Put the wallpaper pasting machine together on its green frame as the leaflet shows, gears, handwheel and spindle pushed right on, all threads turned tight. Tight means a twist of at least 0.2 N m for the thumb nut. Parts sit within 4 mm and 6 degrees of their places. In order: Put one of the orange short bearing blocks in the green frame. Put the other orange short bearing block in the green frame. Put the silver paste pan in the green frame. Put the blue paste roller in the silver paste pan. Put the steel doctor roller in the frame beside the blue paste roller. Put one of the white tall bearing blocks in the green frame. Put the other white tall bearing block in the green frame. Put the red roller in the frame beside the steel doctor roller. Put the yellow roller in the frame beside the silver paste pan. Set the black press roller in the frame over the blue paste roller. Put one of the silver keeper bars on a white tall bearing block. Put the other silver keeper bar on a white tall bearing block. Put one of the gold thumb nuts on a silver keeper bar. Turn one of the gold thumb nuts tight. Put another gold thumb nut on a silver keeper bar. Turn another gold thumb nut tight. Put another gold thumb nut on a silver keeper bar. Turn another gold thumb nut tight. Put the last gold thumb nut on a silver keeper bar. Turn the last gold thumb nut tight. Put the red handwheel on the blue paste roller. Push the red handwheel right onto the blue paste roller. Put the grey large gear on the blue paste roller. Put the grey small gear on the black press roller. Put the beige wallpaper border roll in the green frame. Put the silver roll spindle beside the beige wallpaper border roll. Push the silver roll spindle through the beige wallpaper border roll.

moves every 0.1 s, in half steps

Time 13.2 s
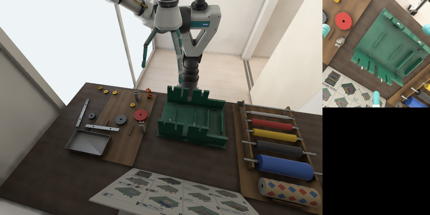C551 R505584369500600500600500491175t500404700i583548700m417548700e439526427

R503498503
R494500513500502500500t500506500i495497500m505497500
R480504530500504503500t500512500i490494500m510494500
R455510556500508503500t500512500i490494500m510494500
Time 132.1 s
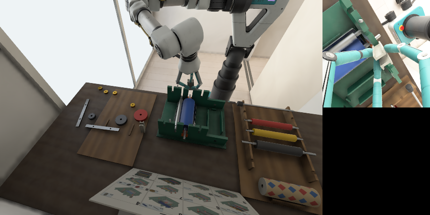C551 R531620378517595525595478521017t500490700i520511703m491508700e475546437

R503500505496500505500
R505500507492500509500
R509500508488500511500
R511500509486500514500
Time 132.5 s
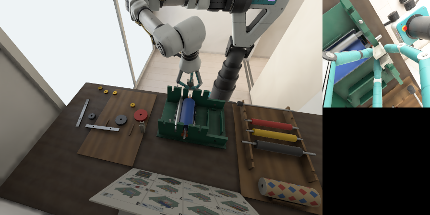C551 R531620378514597522596482522017t500490700i520511703m492508700e475545438

R511502509484500516500
R512504507484500516500
R512506507487500515500
R512508507488500514500
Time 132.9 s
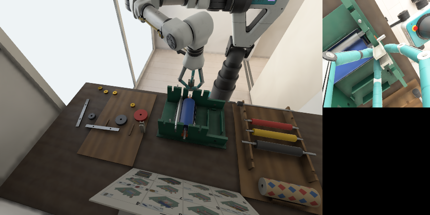C551 R532622379505599514597492523017t500490700i520511703m492508700e475545439

R510510506490500512500
R508510506492500509500
hold
R503504503497500503500
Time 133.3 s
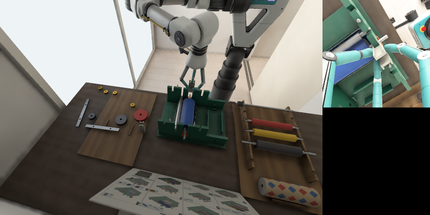C551 R533624379500600509597498523017t500490700i520511703m492508700e475544439

hold
hold
hold
R503510503
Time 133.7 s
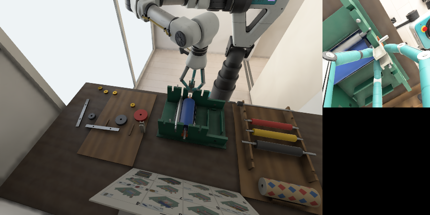C551 R533624379499600509597499523017t500490700i520511703m492508700e475545439

R503526503
R503538503
R503544503
R503542503e497508503
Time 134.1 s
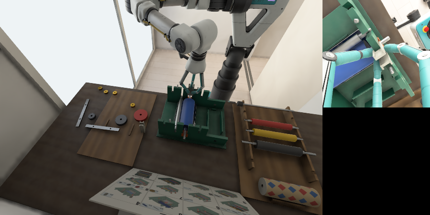C551 R533630379499600509597499523017t500490700i520511703m491508700e475546438

R503536503
R503528503
R503520503
R503512503
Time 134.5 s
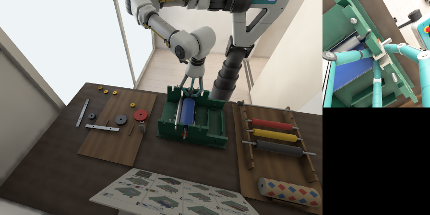C551 R533635379499600509597499523017t500490700i520511703m491508700e475547438

hold
hold
hold
Rt500494500i509505500m496498500
Rt500490500i512507500m494497500
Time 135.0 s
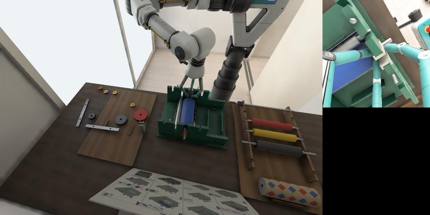C551 R533636379499600509597499523018t500489700i521511703m491507700e475547438

Ri512507500m492497500
Rt500495500i506504500m497499500
Rt500503500i499500499m502501500
Rt500506500i497499498m504502500
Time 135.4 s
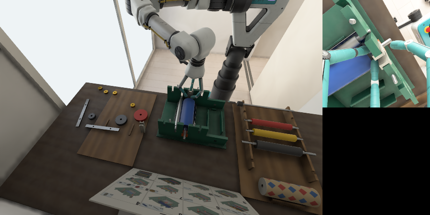C551 R533636379499600509597499523033t500482700i531517702m486505700e475547438

Ri498499498
Rt500503500i499500498
Rt500502499i500500499m501500500
Rt500503499
Rt500503499
Rt500503499
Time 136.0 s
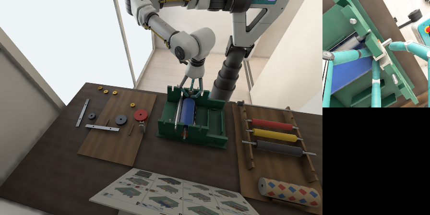C551 R533636379499600509597499523027t500488699i529517700m489506700e475547438

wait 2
R501484498t500501500
R501466496t500500501
R500436494500502500500t500499501
R495414493500506500500
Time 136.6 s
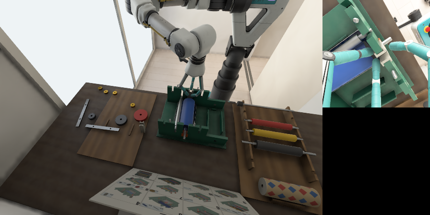C551 R533632379499600509597499523027t500488700i529517700m489506700e475546438

R474418484500518500500t500499500
R448438469497532500500
R412472449497552500500
R384498433497568500500
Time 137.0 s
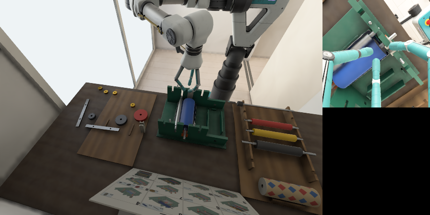C551 R527621375500600508599499512027t500487700i529517700m489506700e474544441

R367516422497580500500
R360524418497584500500e498510499
R357526419497586500500e502506488
R357526419496584502500
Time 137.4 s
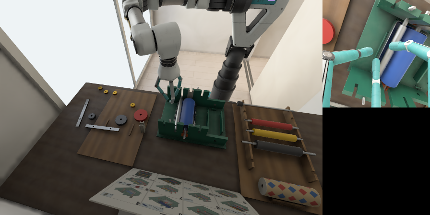C551 R507624363504600507595498469027t500487700i529517700m489506700e474546441

R357526419496584502500
R361526420497584503500
R368526423497580503500
R383528431497572503500
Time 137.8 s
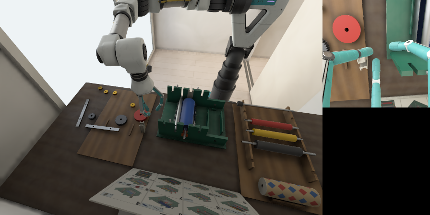C551 R481629347507600503566498425027t500487700i529517700m489506700e476547435

R419534453495550503500
R455538475497528503500
R485530493
R498516499
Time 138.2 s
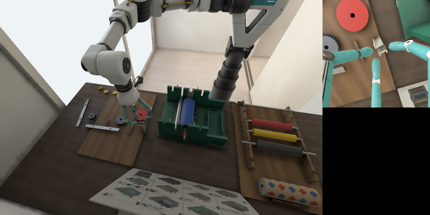C551 R470635341507600501548497412027t500487700i529517700m489506700e478550429

hold
R504500501499500502500
hold
hold
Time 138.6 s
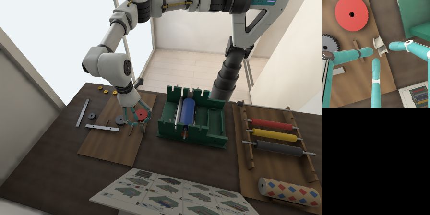C551 R470636341506600500548497412027t500487700i529517700m489506700e477550429

R503514503
R504532501
R504548501
R504554501
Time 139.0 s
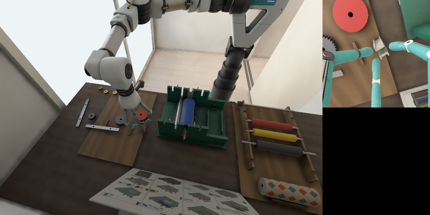C551 R470640341506600500548497412027t500487700i529517700m489506700e478552429

R503550503
R503544503
R502528501
hold
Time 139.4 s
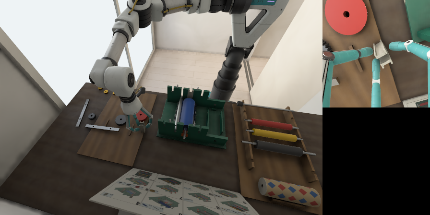C551 R470648341506600500548497412027t500487700i529517700m489506700e478555428

hold
R503498503
hold
hold
Rt500503500i489494501m502499500
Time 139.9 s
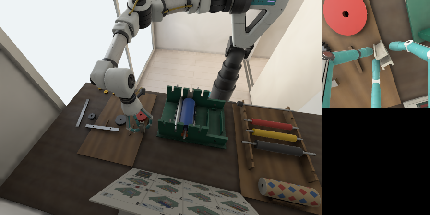C551 R470649341506600500548497412027t500487700i528517700m489506700e478556428

hold
Ri489493500
Ri487492498
Rt500500499i487492498
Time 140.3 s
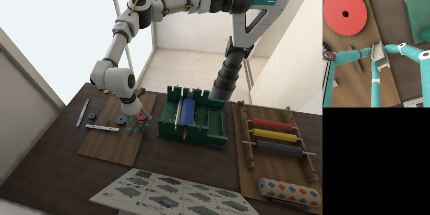C551 R470649341506600500548497412018t500489700i519511701m489505700e478556428

Rt500501498m502501499
Ri489493497m504503499
Rt500504498m506504500
Rt500505499m507506500
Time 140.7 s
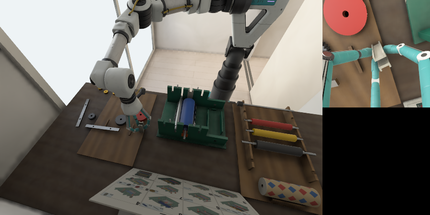C551 R470649341506600500548497412017t500488699i518511702m489505700e478556428

Rt500506500m508506500
hold
hold
hold
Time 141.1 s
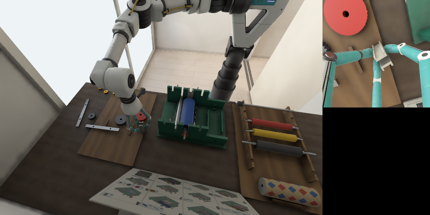C551 R470649341506600500548497412017t500491700i519511703m491508700e478556428

R504478501
R504456501e500484503
R504430501e499474504
R507414501e500464503
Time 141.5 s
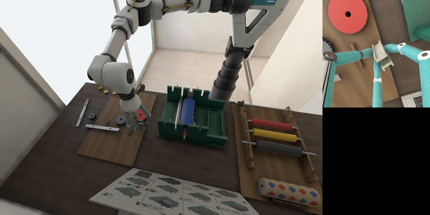C551 R470644341506600500548497412017t500491700i520511703m491508701e478553428

R516394500e500462503
R523376498
R532366496500494500500
R545368493500486503500
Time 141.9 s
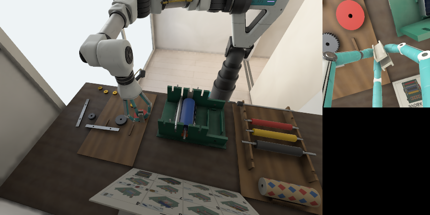C551 R473626340506600500548497412017t500491700i520511703m491508701e478546430

R560388491500472506500
R577412486501456508500
R595444483500438513500
R609468479500422516500
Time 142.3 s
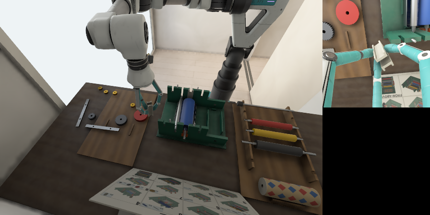C551 R485610338501600500570500428017t500491700i520511703m491508701e479540428

R617486478500412516500e521480463
R623494478501406517500e523480460
R625498479500404518500e525482458
R625500479499404517500e527484455
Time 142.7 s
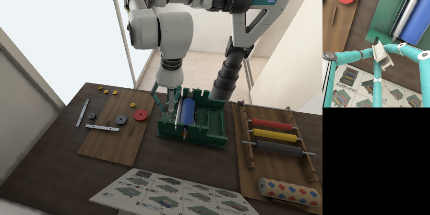C551 R504610334491600498596508473017t500491700i520511703m492508701e483536421

R620500481499406517500
R612502482498414514500
R587512487498432512500
R559524492499454507500
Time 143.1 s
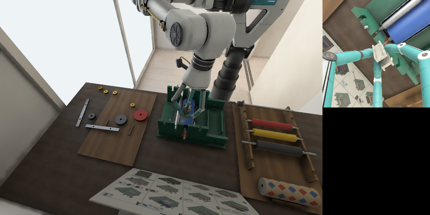C551 R520611330485598492597516517017t500491700i520511703m492508701e487534414

R531536497
R514540499
R507532501500496500500
hold
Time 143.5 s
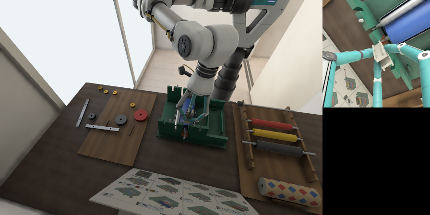C551 R522617330485598491595517524017t500491700i520511703m492508701e488536412

hold
hold
hold
R500498503498504496500
R499498502495508493500
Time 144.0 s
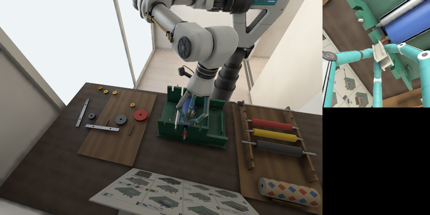C551 R523617329485598490595517525017t500491700i520511703m492508701e488537413

hold
R499498502
hold
hold
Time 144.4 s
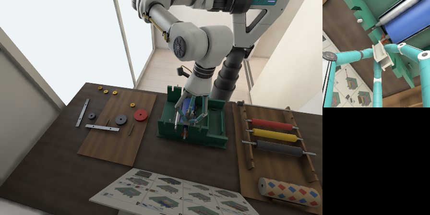C551 R522618329487599489597515521017t500491700i520511703m492508701e487538414

hold
R503502503
R503504503
R503506503
R502504501
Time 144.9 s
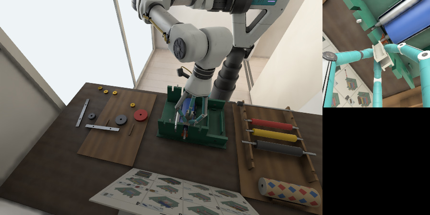C551 R522619329487599489597515521017t500491700i520511703m492508701e487538414

R503502500
hold
R505498497
R505498497
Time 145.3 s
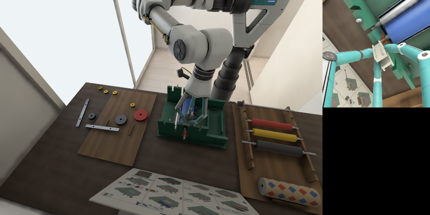C551 R522619329487599489597515521017t500491700i520511703m492508701e487538414

hold
R503500500503500497500
R500502497506500492500
R498504496509500489500
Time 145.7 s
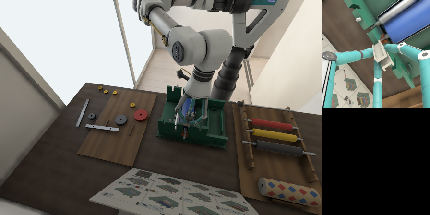C551 R522620329490599491597512521017t500491700i520511703m492508701e487539413

R495504493512500486500
R494506495513500485500
R494508495514500483500
R494510495514500483500
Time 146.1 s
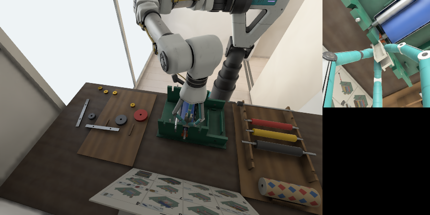C551 R522621328498600499598502522017t500491700i520511703m492508701e488541411

R494510495514500486500
R495510496512500489500
R497512497509500492500
R497512500505500494500
